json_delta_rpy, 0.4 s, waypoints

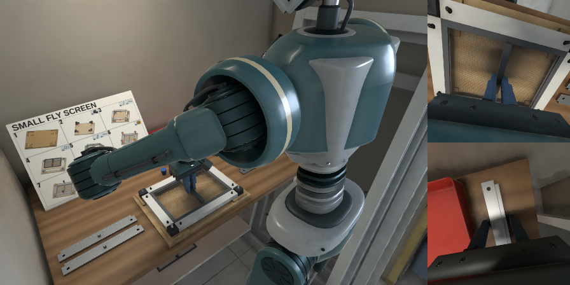R 645 -281 838, 26 -3 -97, -12 -99 0, 45. L 345 117 866, 0 0 -100, 12 99 0, 11. Base. Camera -208 524 1479, 61 -58 -54, -71 -71 -4

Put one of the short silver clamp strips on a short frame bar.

{"right": {"position": {"x": 0.0, "y": 0.6, "z": -2.1}, "rotation": {"roll": -0.1, "pitch": 0.2, "yaw": 0.0}}, "left": {"position": {"x": 0.4, "y": 0.0, "z": -3.1}, "rotation": {"roll": -0.1, "pitch": -0.1, "yaw": 0.0}, "grip": 0.00}}
